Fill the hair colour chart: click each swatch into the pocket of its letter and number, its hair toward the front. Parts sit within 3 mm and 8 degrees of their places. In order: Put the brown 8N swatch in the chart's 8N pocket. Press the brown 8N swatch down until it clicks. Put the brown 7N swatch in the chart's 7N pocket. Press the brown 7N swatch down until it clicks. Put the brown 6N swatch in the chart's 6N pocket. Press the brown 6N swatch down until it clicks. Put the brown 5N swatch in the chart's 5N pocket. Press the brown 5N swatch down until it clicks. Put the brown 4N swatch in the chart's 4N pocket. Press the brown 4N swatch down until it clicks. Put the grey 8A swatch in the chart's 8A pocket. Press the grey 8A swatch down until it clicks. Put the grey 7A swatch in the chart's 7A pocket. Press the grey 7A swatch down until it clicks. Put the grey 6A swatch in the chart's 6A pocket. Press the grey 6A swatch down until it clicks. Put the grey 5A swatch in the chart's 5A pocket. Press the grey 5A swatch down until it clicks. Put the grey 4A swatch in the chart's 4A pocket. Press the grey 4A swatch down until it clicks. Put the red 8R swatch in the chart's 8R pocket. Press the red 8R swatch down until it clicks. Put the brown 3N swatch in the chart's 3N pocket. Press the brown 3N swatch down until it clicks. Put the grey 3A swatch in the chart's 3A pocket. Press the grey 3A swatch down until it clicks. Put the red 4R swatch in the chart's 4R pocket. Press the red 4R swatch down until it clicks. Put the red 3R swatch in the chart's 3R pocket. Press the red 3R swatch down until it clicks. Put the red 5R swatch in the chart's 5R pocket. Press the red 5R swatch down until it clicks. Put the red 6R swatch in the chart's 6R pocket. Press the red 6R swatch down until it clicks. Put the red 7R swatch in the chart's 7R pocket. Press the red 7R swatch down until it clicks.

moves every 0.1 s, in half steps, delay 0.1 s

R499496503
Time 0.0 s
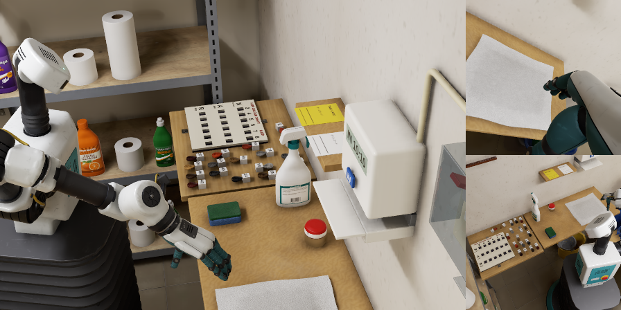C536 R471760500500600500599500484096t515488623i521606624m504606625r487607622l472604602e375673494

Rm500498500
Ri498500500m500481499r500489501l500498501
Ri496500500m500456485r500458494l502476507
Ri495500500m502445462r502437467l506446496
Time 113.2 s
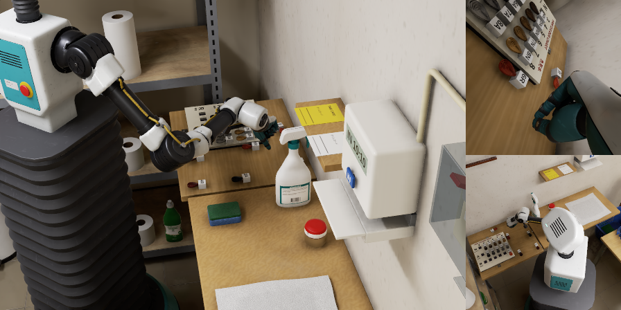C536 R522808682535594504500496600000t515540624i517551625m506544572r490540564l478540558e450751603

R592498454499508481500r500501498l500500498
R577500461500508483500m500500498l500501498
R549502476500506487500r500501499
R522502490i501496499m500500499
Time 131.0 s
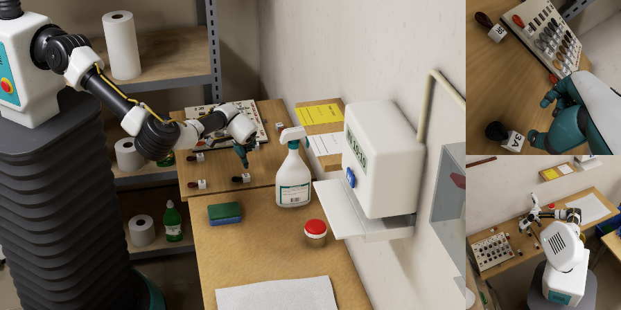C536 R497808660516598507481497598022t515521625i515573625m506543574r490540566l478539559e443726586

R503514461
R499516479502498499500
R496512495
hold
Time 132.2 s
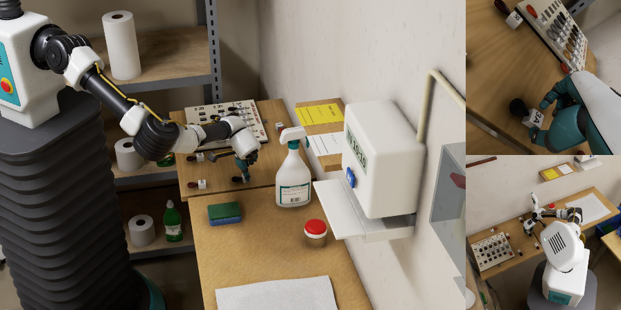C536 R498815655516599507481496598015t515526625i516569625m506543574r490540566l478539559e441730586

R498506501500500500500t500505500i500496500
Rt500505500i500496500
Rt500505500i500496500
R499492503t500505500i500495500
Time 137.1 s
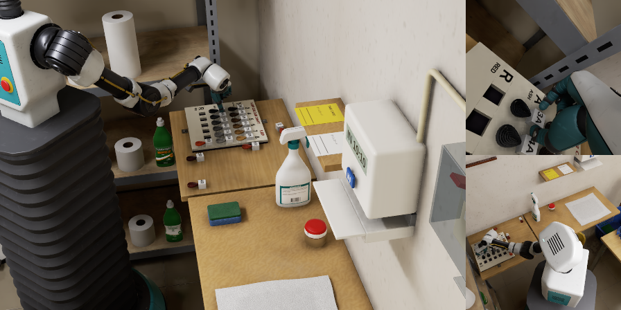C536 R477810756514599507489494599014t515527624i516568625m506545563r490542556l478542551e419752675

R507486466487496516500i499501500m500499506r500497503
R507504472483496517500m500498507r500499506l501498505
R504514488483496517500t500499500m500499507r500499504l501499504
R498532494i500501500m500500505r500500503l501499506
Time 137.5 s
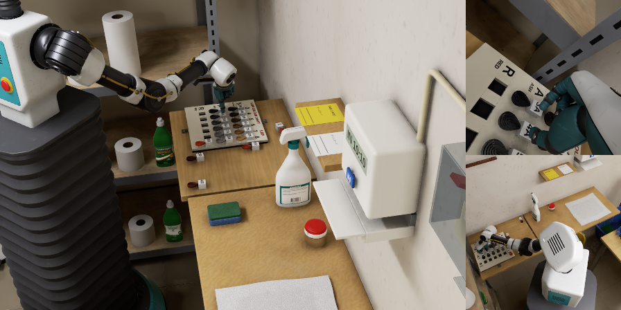C536 R479811751503600497486503599016t515525624i515569625m506543570r490540561l479540555e425746677

R493544494495500504500m500501504r500500502
R493546486m500500502r500500502l500499503
R492544484i499506502m500500502r500500502
Ri499507503m500500501r500500502l500500501
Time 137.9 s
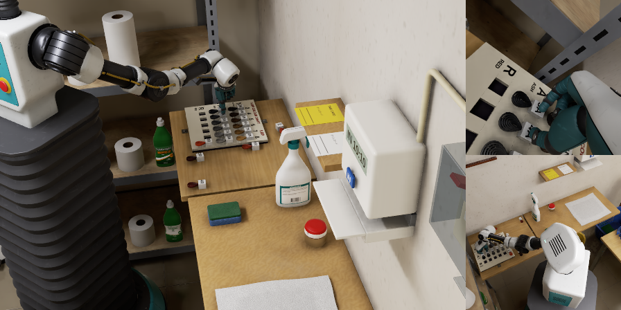C536 R479811752502600498486502599014t514525624i516565623m506543573r490540564l478539559e427743680

Ri499508503r500500502
Rt501499501i498509503
R492546484i498510503
R492550484i497511503
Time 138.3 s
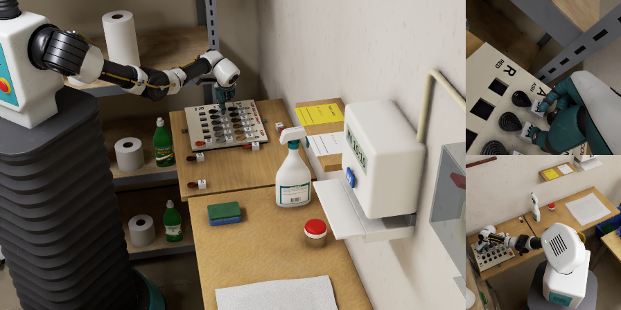C536 R479811752501600498486502599014t514525624i516565624m506543574r490540566l479539559e428742680

R490552484t501498501i497512503
Ri497513503
Rt502498501i498514503
R492554484i498515503
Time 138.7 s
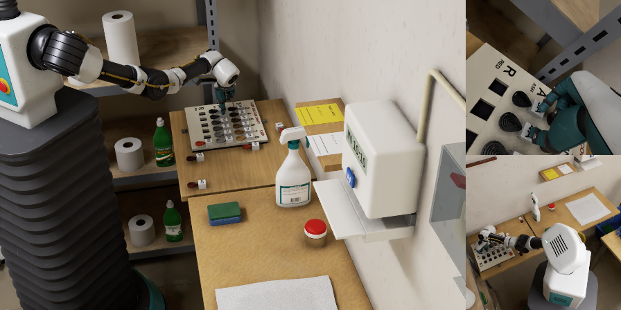C536 R479811752502600498486502599014t514525625i516564625m506543574r490540566l479539559e428742680

Ri497516502
Ri497517502
R492548484t502495500i497522502
R493520488t502493500i497523502
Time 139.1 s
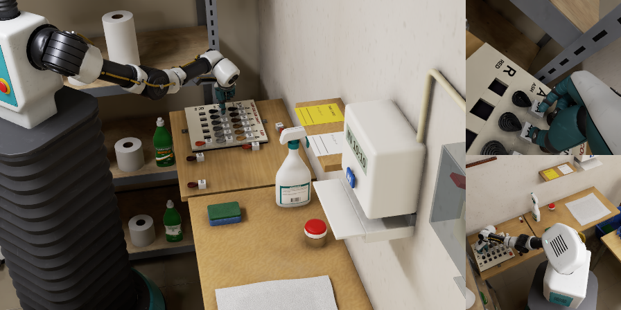C536 R479811752501600498486502599014t515525625i516565625m506543574r490540566l479539559e428742680

R495492491i497524501
R495482493t500498500i498523501
R494480489498500501500t499501500i499514499
R490482467499500503500t499502500i502491500
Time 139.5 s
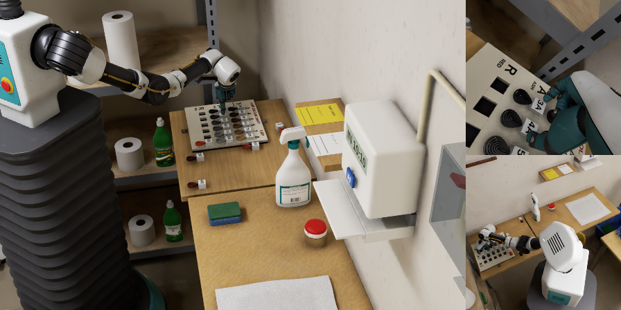C536 R479809750500600495486505599032t516519625i513590626m506543574r490540566l479539559e426747677

R486488445500500504500i502484500
R486494426500502506500i501485500
R487498418501502508500i500493499
R487498407502502510500i500497499
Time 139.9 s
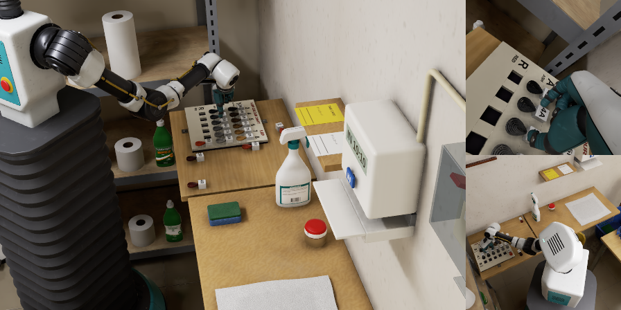C536 R476808736496600495487504599023t515521625i515574626m506543574r490540566l479539559e424756663

R484498399502502510500
R482498392502502512500
R480498388502502512500
R482498387500502513500
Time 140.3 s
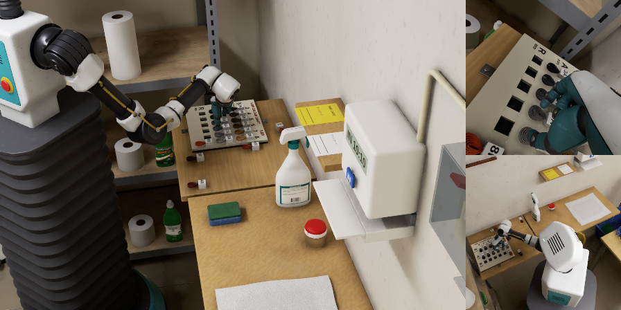C536 R473808715489599497488502599022t515521625i515573625m506543574r490540566l479539559e425762639

R483498389500502513500
R485498388502502512500
R482498387502502512500
R482498392502502512500
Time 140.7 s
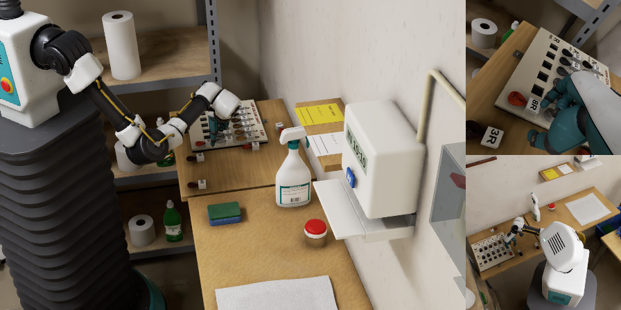C536 R470808692481598498489500599022t515521625i515573625m506543574r490540566l479539559e430756611

R483498395500502513500
R484498399502502510500
R485498407502502510500
R487498418502502510500
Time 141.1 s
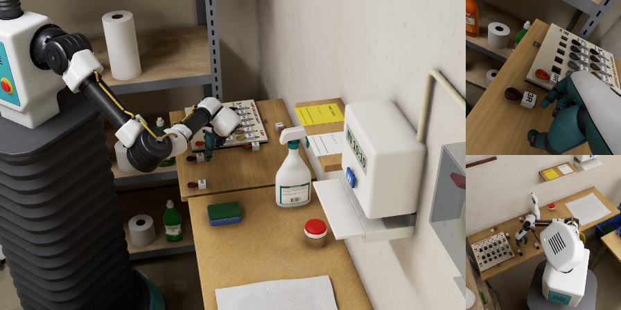C536 R466808672474597500491498600022t515521625i515573625m506543574r490540566l479539559e436738589

R490498425501502508500
R490498431501502508500
R489498436501502508500
R491502440500502506500
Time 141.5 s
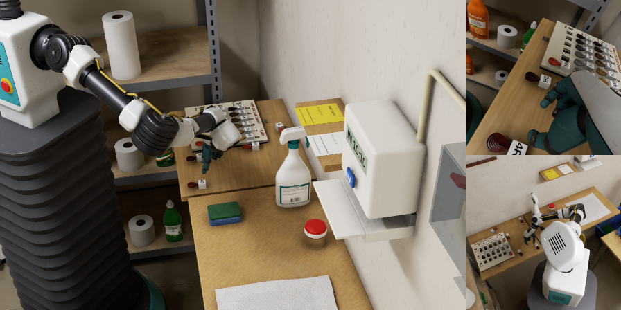C536 R464808657469595501492496600022t515521625i515573625m506543574r490540566l479539559e444718581

R492504443500502506500
R493510462
R494512485
R495510498
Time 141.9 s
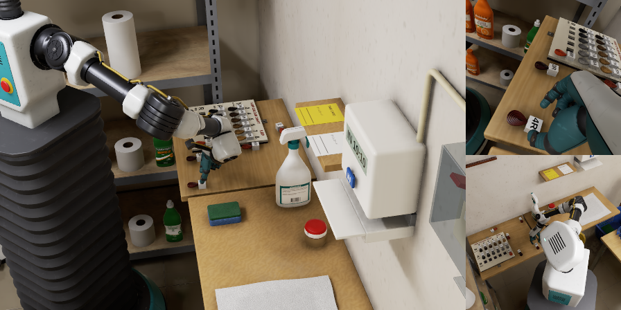C536 R463811648466594502493496600022t515521625i515573625m506543574r490540566l479539559e446712581

hold
R498498501
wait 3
R499496503
hold
hold
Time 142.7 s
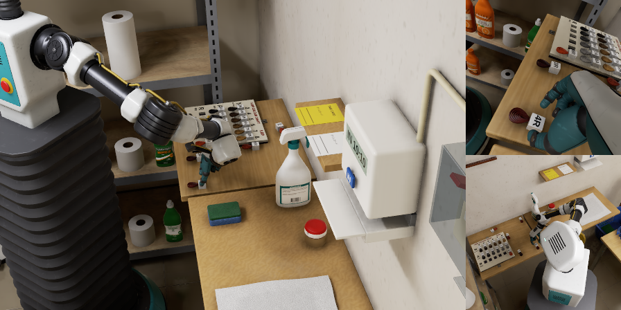C536 R463811648466594502493496600022t515521625i515573625m506543574r490540566l479539559e445713580

R498512505500498500500t499505500i500495500
R498524507500496500500
R498526505t500505500i500495500
R499516503t500505500i500495500
